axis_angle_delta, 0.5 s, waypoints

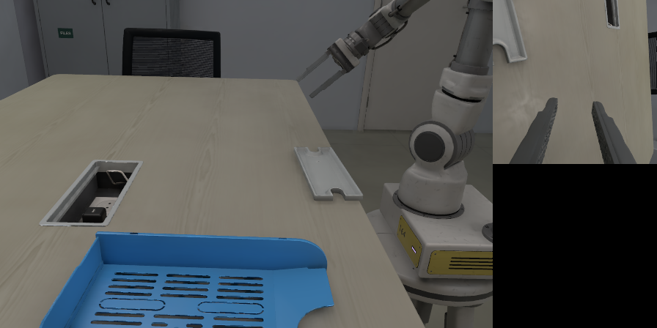R 274 -254 156, 75 9 -66, 66 -24 71, 43. Camera 441 834 401, -1 -92 -40, -100 0 3

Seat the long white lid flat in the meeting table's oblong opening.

position: -0.8 2.6 -1.4; rotation: -0.56 0.15 0.82 22.6; gripper: 3.6
